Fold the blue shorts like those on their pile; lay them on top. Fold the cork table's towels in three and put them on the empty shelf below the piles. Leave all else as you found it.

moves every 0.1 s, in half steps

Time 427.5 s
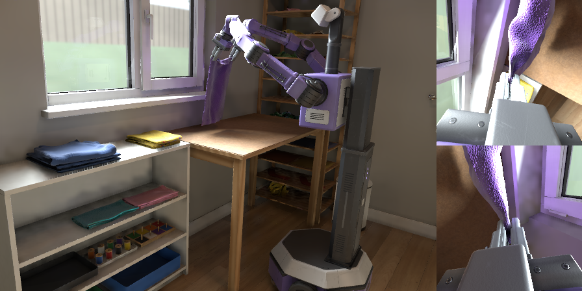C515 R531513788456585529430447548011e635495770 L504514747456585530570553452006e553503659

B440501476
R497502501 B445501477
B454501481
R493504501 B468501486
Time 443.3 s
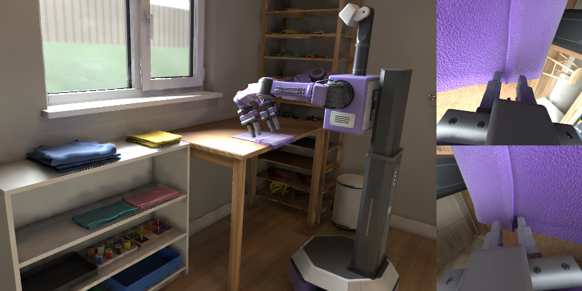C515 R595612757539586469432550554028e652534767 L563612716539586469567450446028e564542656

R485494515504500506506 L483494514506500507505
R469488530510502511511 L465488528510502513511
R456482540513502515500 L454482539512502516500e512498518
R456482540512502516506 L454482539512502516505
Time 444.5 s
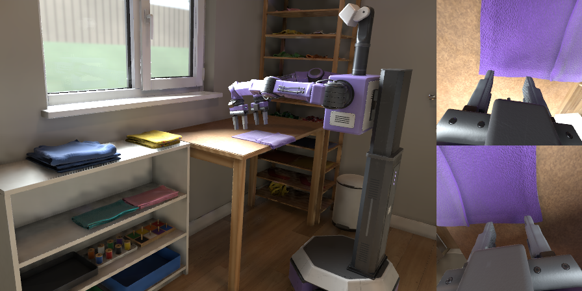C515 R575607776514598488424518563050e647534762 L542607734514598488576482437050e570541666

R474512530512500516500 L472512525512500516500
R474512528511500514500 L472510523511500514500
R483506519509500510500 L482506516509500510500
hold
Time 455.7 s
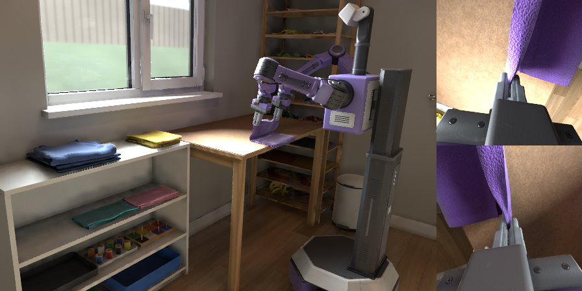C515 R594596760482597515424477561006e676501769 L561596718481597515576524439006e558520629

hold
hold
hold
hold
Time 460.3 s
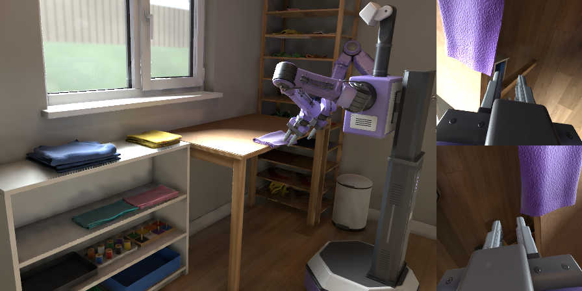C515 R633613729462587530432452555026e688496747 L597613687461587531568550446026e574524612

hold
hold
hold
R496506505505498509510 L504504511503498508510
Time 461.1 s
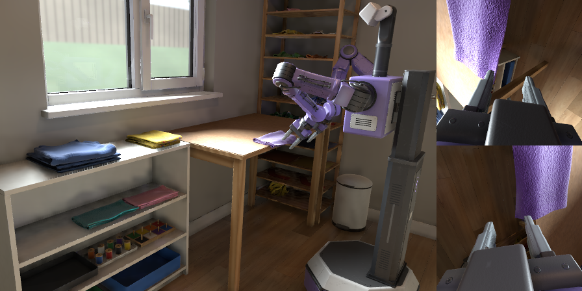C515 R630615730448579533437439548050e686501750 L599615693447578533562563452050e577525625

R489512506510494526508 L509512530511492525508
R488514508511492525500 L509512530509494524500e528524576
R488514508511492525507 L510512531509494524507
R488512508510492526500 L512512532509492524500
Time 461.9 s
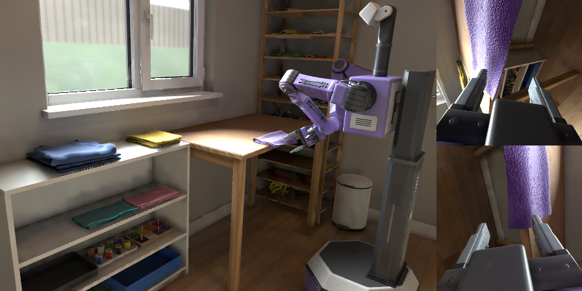C515 R626620733423553536458416534072e681520758 L602620704423553535542584466072e590534653

R480506511506498511500 L486506518506498511500e508516512
R475504513506498507500 L476504514506500507500
R473504512507500505500 L473504512504500506500
R475504513505500504500 L475504513505500504500
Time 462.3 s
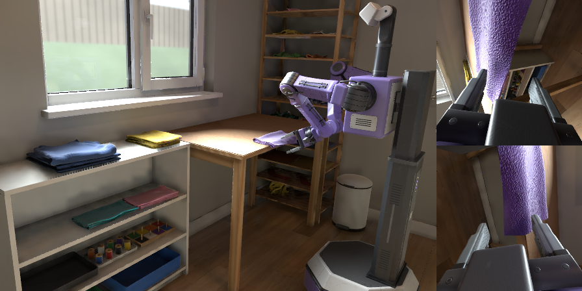C515 R621621736421548537462413530072e679524759 L598621707420548537538587469072e591536655

R476504514504500506500 L474504515505500504500
R474502515 L476502515
R474500515 L474500515
R472498514 L474500515
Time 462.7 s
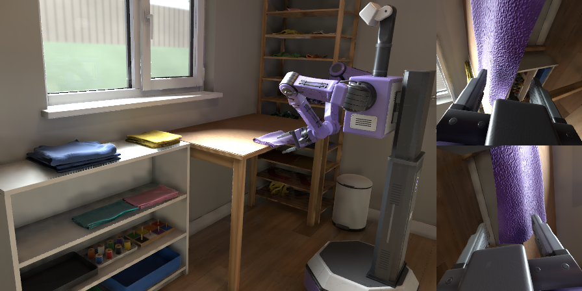C515 R616621738419546538464412529072e678525758 L593621710420546537537588471072e591536654

R474498515 L472498514e491500490
R474500515 L472498514e491502490
R476498515500500500494 L475498513500500500494e490502489
R483492508 L485494509e494496493
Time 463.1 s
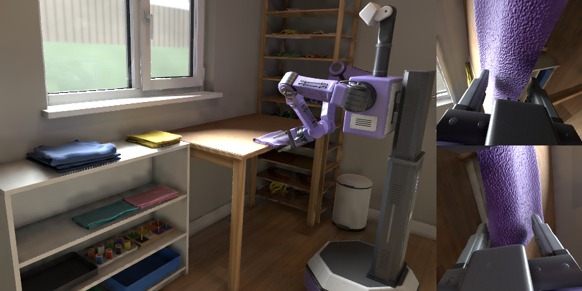C515 R611621741419546538464412529066e677524757 L588621712419546537537588471066e589536652

R495488502500500500488 L495488502500500500494
R503486497 L503484499
R505484498500500500493 L503482497500500500493
R503484499 L503484497
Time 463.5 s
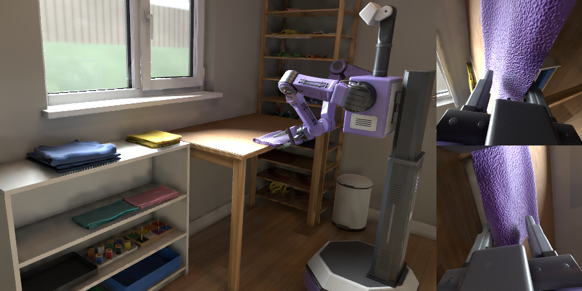C515 R612618741419546538464412529053e678521757 L588618712420546537537588471053e589534652

R503486499500500500494 L503486497500500500494
R503486497 L503486497
R503484497500500500493 L503484497500500500493
R503484497 L503484497
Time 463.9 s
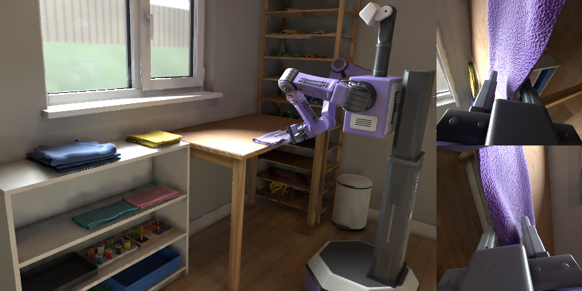C515 R612616740419546537464412529040e679519757 L589616712420546538537588471040e588532651

R503486497500500500492 L503486497500500500492
hold
R501500498500500500490 L501500498500500500491
R502506496 L503506499
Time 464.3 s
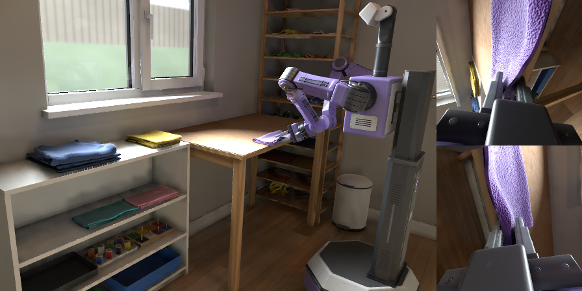C515 R613615740419546537463412529022e680517757 L590614711420546537537588471023e588531651

R503508497500500500490 L503508497500500500490
R503508497500500500490 L503508497500500500490
R503508497500500500493 L503508497500500500495
R503508497500500500493 L503508497
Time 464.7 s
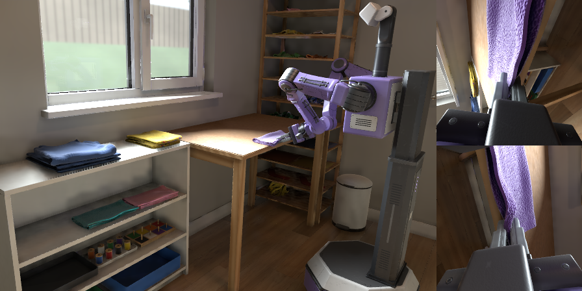C515 R613616739419546537463412529011e679519757 L590616711420546537537588471009e589531651

R503506497500500500497 L503506497
hold
L501502498
hold
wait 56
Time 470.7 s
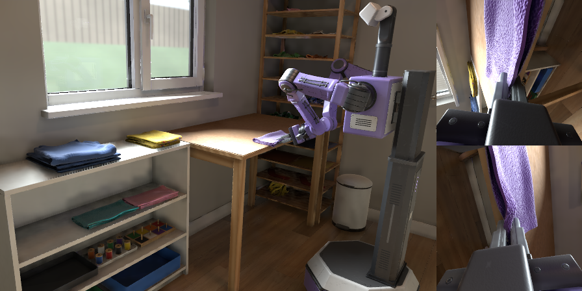C515 R613617739419546537464412529011e679520757 L590617710420546537537588471009e589532652

R497482503 L497480503e495492491
R493462506 L492460508e490478483
R490446509 L490446509
R488446508 L490446509
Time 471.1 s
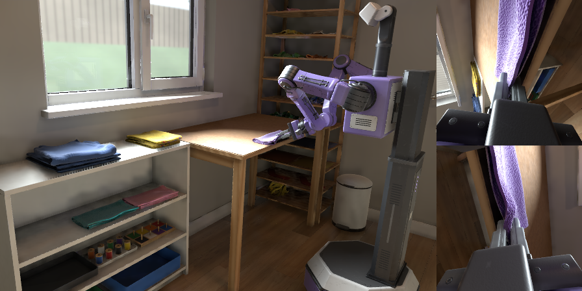C515 R612610740419546537463412529011e681514756 L589610712420546538537588471009e588529649

R484450512 L486450511
R482454516 L482454516
R479454517 L479456517e494478480
R480456515 L479456517e492482479
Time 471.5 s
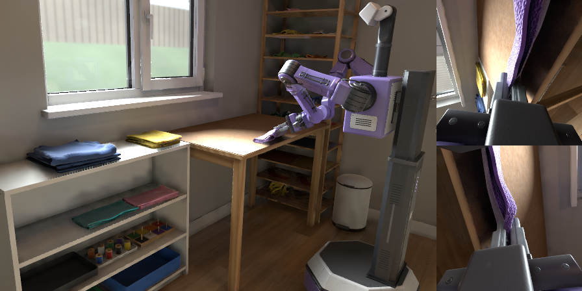C515 R609601743419546537463412530011e686506754 L586601714420547537537588471009e587523646

R480456515 L477454516501500503500
R479456517 L479456517
R479456517 L479456517
R479456517 L479456517
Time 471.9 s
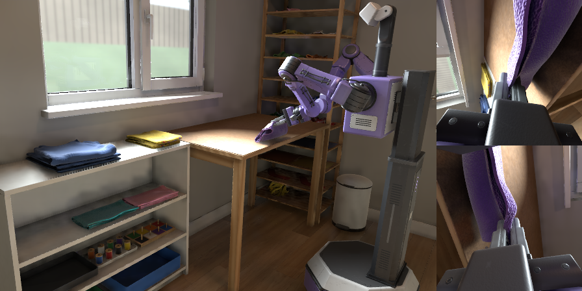C515 R605593746419546537463412529011e690500752 L582593718419546538537588471009e586519642

R482458516 L480456515
R483458514 L484460512e495486482
R485460513 L485460513e495488482
R486462511 L486462511
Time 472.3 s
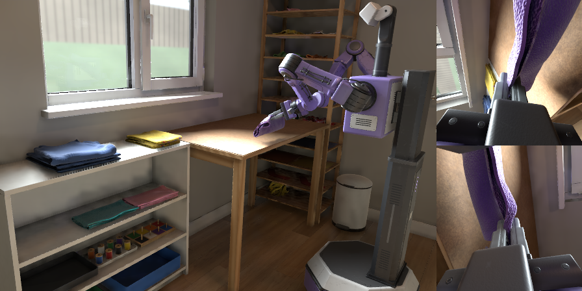C515 R602585749419546537463412529011e694495750 L579585720419546538537588471009e586516639

R490474509 L490474509
hold
hold
hold
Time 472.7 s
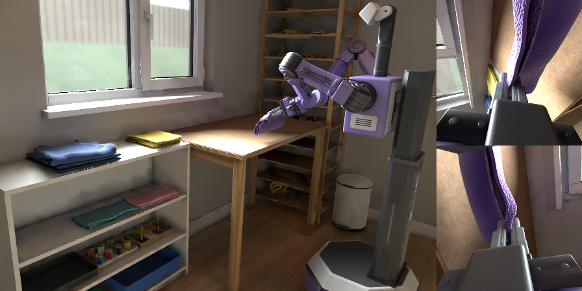C515 R600583750419546537463412529011e695493748 L578583721419546538537588471009e586515638

hold
hold
hold
hold
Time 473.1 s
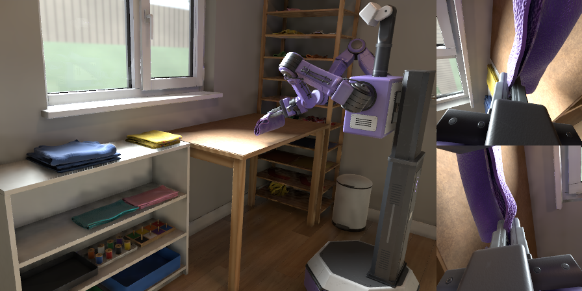C515 R601583750419546537463412529011e695493748 L578583721419546538536588471009e586515638

hold
hold
hold
hold
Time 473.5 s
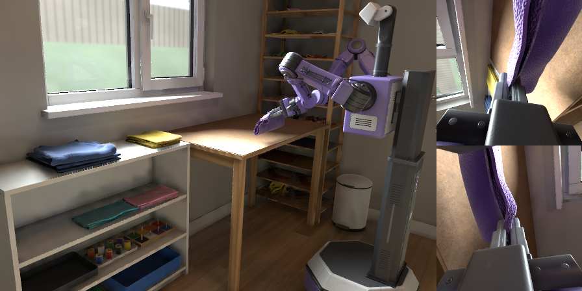C515 R601583750419546537463412529011e695493748 L578583721419546538536588471009e586515638

hold
hold
hold
hold
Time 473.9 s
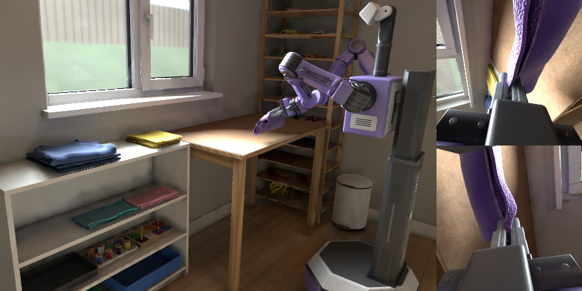C515 R601583750419546537463412529011e695493748 L578583721419546538536588471009e586515638

hold
B500500502
B501500508
B502500515
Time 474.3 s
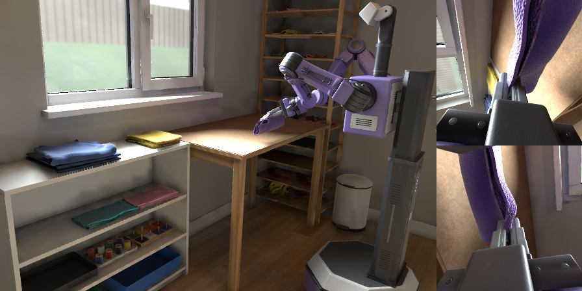C515 R599583748419546536463412529011e694493749 L577583720419545537537589471009e586515637

B503500523
L497500497 B504500530
R499498497 B505500537
B506500543
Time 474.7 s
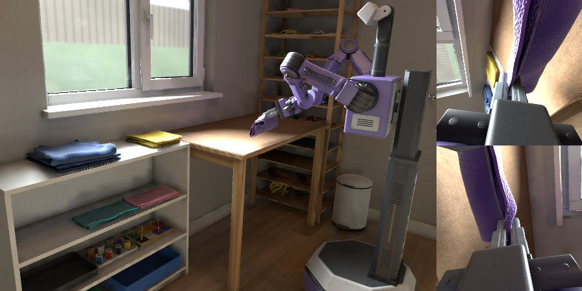C515 R588583740416546529461412526011e684493749 L568583709416546529539588475009e585515629

R499500497 B507500549
B508500555
R498500499 B509500561
B509501566
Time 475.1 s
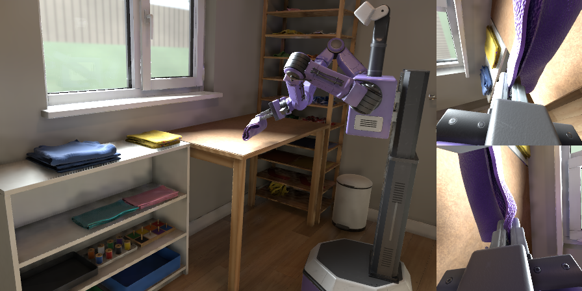C515 R571583723412546514457412519011e665493747 L556583689412546515543588482009e586515613

R499498497502500501490 L499498497 B510501570
B510501574
B511501577
B511501581
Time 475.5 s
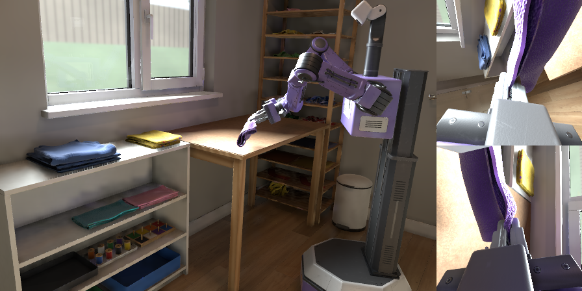C515 R553583695411545495454411508010e639493740 L546583659411545495546589492009e591514592

L501500498 B512501583
R501500498 B512501585
R501500498 B512501586
B512501587
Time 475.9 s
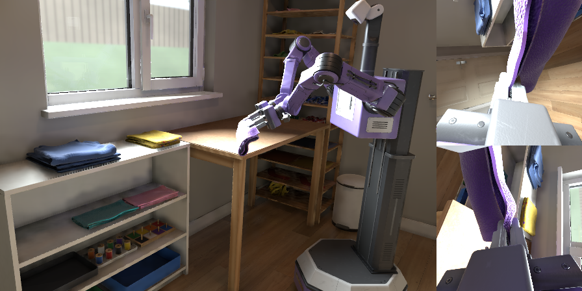C515 R540583660415545473454411497010e613493726 L543583623415545473546589503009e603514571

B512501587
B512501587
B512501585
B512501583
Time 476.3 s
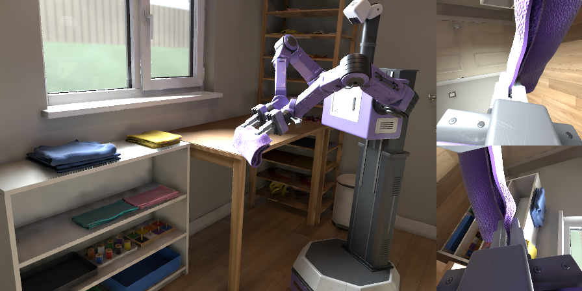C515 R536583623425545453456411485010e590493704 L548583588425545453544589515009e620514552

B512501580
B511501578
B510501574
B509501570
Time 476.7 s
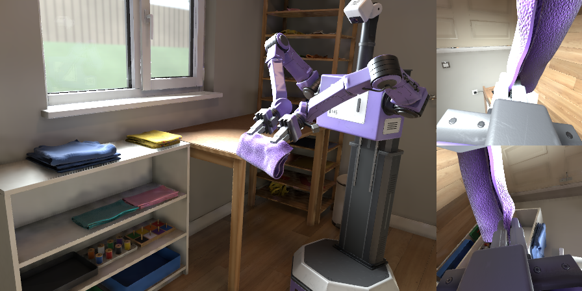C515 R541583590437545437460411476009e575493681 L560583558437546437540589524009e639514539

B509501565
B509501560
R499500502 L499500502 B508501554
B507501548
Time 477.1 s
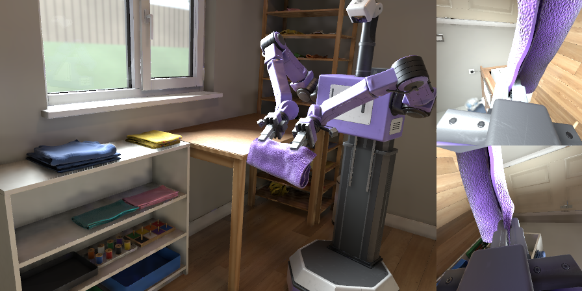C515 R550583566449545427465411469009e567493660 L574583538449546427535588531009e655514533

B506500542
B505500536
L499498502 B504500529
R499500502 B503500522
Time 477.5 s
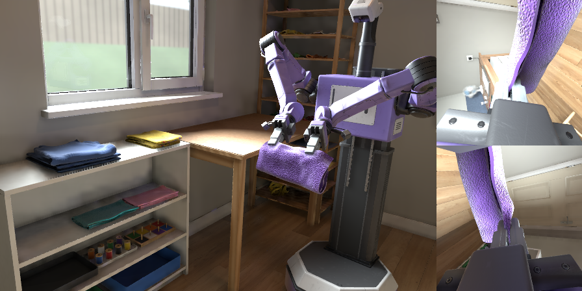C515 R556583553456545422468411466009e564493648 L583583528457545422532589534009e666514530

B502500515
R498498504 L498500504 B501500508
B501500502
L499500502 B505500500
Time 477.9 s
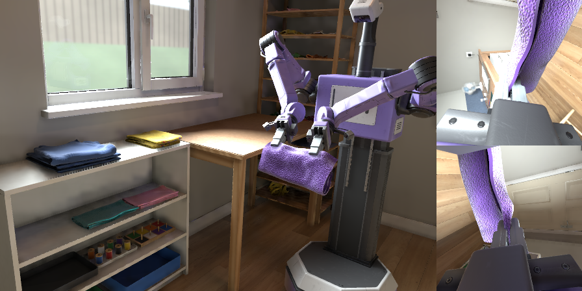C515 R558583550458545421469411465009e564493644 L585583526458545421531589535009e668514530

B511500500
B518500500
R497504497 B523500499
B529500499
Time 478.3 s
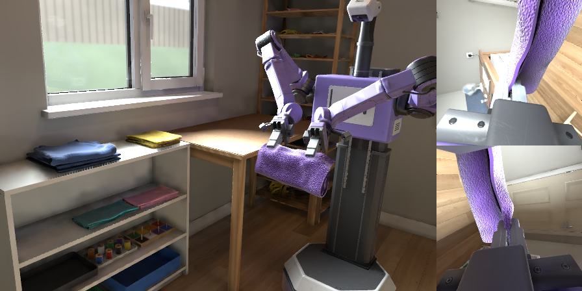C515 R552583544458545421469411465009e559493639 L580583520458545421531589535009e664514525

B534500498
B539500499
B544500499
B549500499
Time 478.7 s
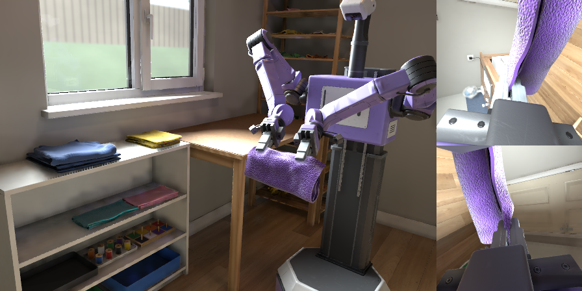C515 R541583532458545421469411466009e548493627 L569583507458545421531589535009e653514513

B554500499
B558500500
B561500500
B564500500
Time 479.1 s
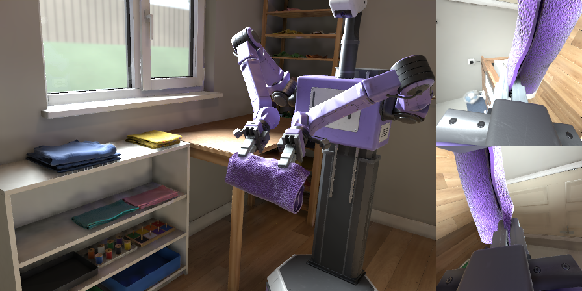C515 R524583513458545421469411465009e533493610 L552583489458545421531589535009e637514495

B567500500
B570500500
B572500500
B574500499
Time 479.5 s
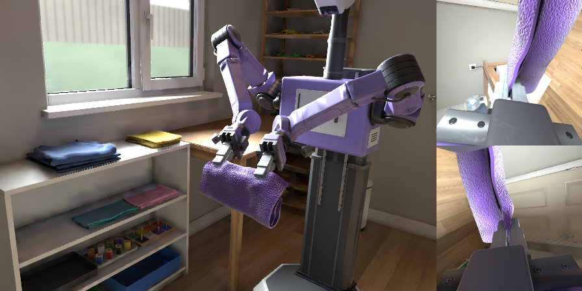C515 R505583491458545421469411465009e513493588 L532583466458545421531589535009e618514473

B575500499
B576500500
B577500500
B577500500
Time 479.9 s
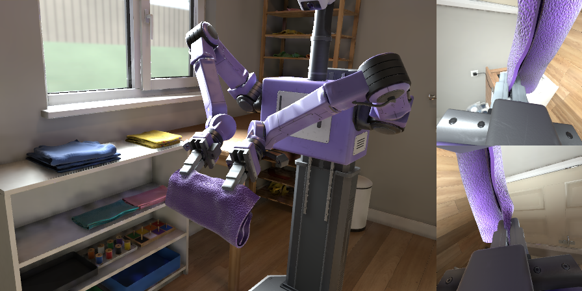C515 R483583467458545421469411466009e492493564 L510583442458545421531589535009e596514449

B576500500
B574500500
B573500500
B571500500
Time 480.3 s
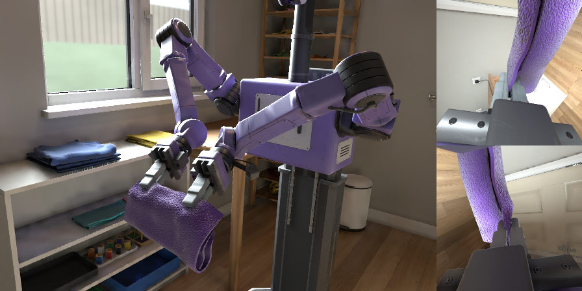C515 R462583443458545421469411465009e471493540 L490583419458545421531589535009e575514425

B569500500
B567500499
B564500499
B560500500
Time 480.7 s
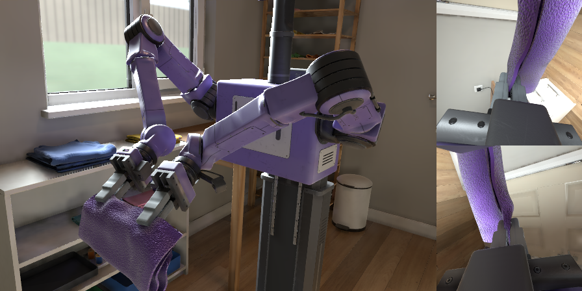C515 R443583422458545422469411465009e452493519 L471583398458546422531588535009e556514404

B555500500
B551500500
B547500500
B543500500
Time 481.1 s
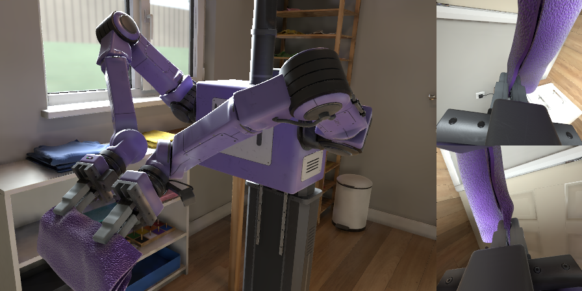C515 R429583406458545421469411465009e437493502 L457583382458546422531588535009e541514387

B538500500
B532500500
B527500500
B521500500
